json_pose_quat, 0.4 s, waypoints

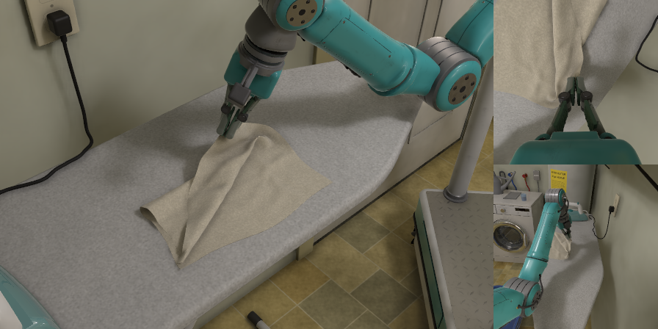R 934 363 964, 36 2 -93, 92 -18 35, 2. Camera 854 1068 1521, 5 -74 -67, -100 -7 0
{"arm": {"position": [0.934, 0.363, 0.964], "rotation": [0.112, 0.753, 0.632, 0.145], "gripper": 0.002}}

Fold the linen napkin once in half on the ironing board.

{"arm": {"position": [0.876, 0.390, 0.965], "rotation": [0.167, 0.817, 0.524, 0.171]}}
